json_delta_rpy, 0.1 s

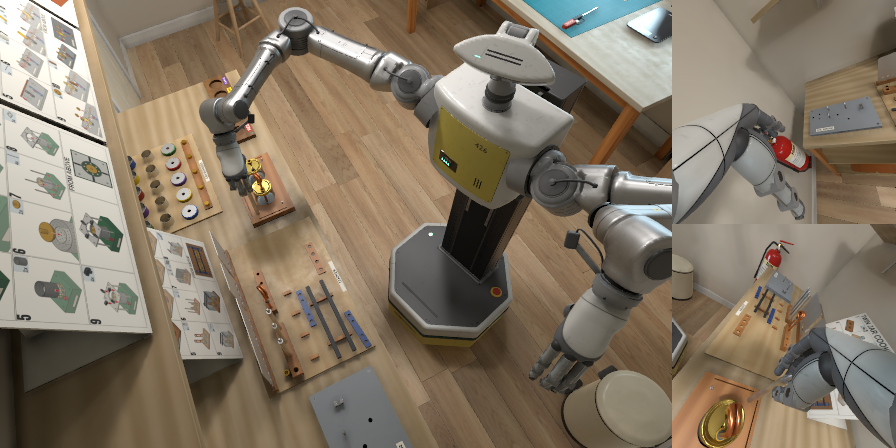R 580 -430 1033, 0 -2 -100, 45 89 -2, 16, tips 16 35 134, 26 66 135, 6 67 135, -11 44 70. L 425 439 1286, 0 0 -100, -97 -26 0, 104, tips 9 10 133, 25 -112 135, 6 -113 136, -11 -113 131. Base. Camera 795 396 2061, -27 -44 -85, -77 63 -8

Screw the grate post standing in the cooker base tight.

{"right": {"position": {"x": 0.2, "y": 0.3, "z": -0.5}, "rotation": {"roll": 0.1, "pitch": -0.2, "yaw": 8.6}}}
